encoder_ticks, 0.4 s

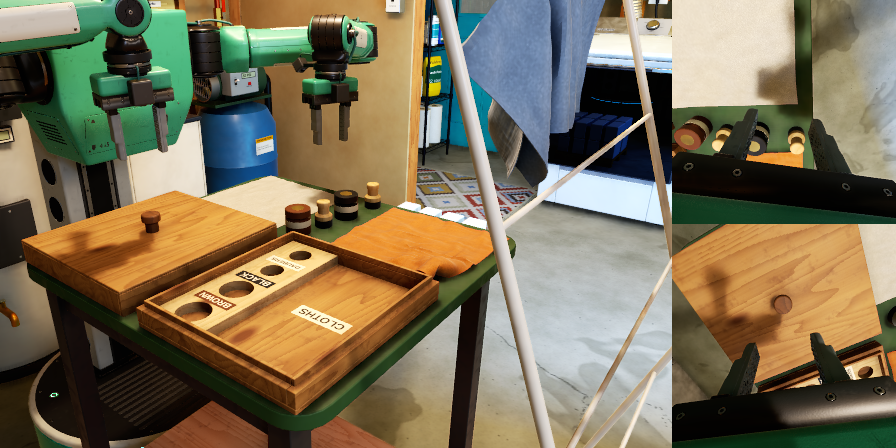R joints 108 50 -91 124 -71 92 -90, 441 -183 195, -3 3 -100, 25 97 3, 56. L joints 91 55 -81 120 95 -95 50, 496 232 138, 2 -4 -100, 27 96 -3, 56. Torso joints 547. Base. Camera 1243 -689 435, -58 72 -39, 78 62 -1
3279,2613,1014,3463,1240,3100,1023,56,3084,2671,1122,3412,3127,965,2612,56,547,0,0,2048

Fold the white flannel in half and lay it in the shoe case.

3268,2566,983,3478,1229,3024,1260,56,3055,2715,1132,3462,3117,1008,2413,56,546,0,0,2048
